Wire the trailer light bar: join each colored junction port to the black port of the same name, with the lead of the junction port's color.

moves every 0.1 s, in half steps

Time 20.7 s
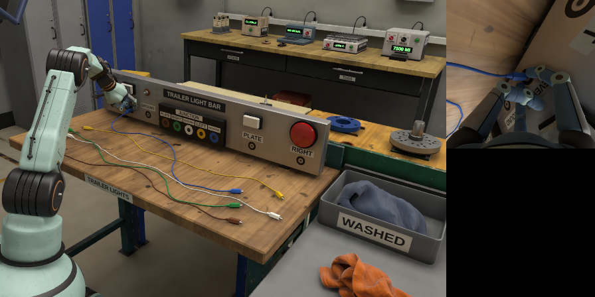C525 R402637653534581548549441565030t500529602i517509645m482510646e386567539

R500500500i499503503
Ri502505503m499501502
Ri504506502
R500502500t500499500i500503500m501500500
R493506490m501501499
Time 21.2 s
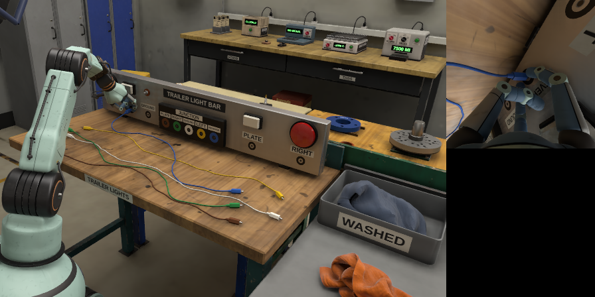C525 R402637652534581548548441565030t500528602i517510647m482510647e386566539

R487512480500498500500i500502500m500501500
R483516472499494498500m500500499
R485512476
Rt500501500m500499500
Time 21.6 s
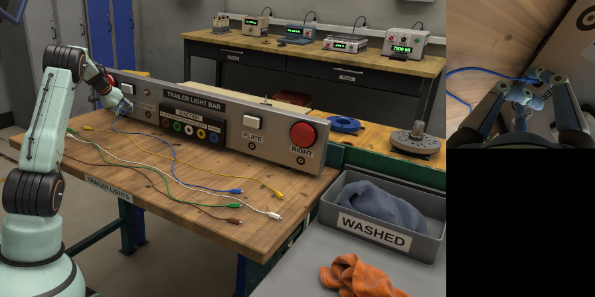C525 R398640647534581549546441566030t500528602i517512647m482510646e385563535

R499502498
R500500500t500500499
R499502498
R498502495
